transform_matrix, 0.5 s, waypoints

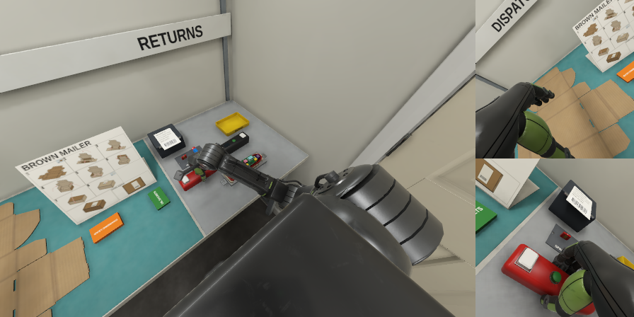R 474 -157 17, -1 2 -100, 100 2 -1, 43, tips 15 16 124, 21 75 125, 4 75 125, -12 75 122, -28 74 110. L 351 444 272, 0 0 -100, -100 0 0, 96, tips 15 12 123, 21 -106 124, 4 -106 125, -13 -107 122, -28 -104 102. Base. Head -39 52. Camera 80 -45 594, 49 -39 -78, -62 -78 0
right matrix: -0.017 1.000 -0.005 0.474 1.000 0.017 0.020 -0.157 0.020 -0.005 -1.000 0.017; gripper: 0.043; thumb: 0.015 0.016 0.124; index: 0.021 0.075 0.125; middle: 0.004 0.075 0.125; ring: -0.012 0.075 0.122; little: -0.028 0.074 0.110
left matrix: 0.000 -1.000 -0.001 0.351 -1.000 0.000 -0.001 0.444 0.001 0.001 -1.000 0.272; gripper: 0.096; thumb: 0.015 0.012 0.123; index: 0.021 -0.106 0.124; middle: 0.004 -0.106 0.125; ring: -0.013 -0.107 0.122; little: -0.028 -0.104 0.102
base: 0.000 0.000 0.000
head: -0.673 0.900

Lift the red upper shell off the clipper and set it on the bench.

right matrix: -0.008 1.000 -0.021 0.473 1.000 0.008 0.020 -0.157 0.020 -0.021 -1.000 0.014; gripper: 0.067; thumb: 0.015 0.002 0.123; index: 0.021 0.092 0.125; middle: 0.004 0.091 0.125; ring: -0.012 0.089 0.122; little: -0.028 0.090 0.109
left matrix: 0.000 -1.000 0.000 0.351 -1.000 0.000 0.000 0.444 0.000 0.000 -1.000 0.272
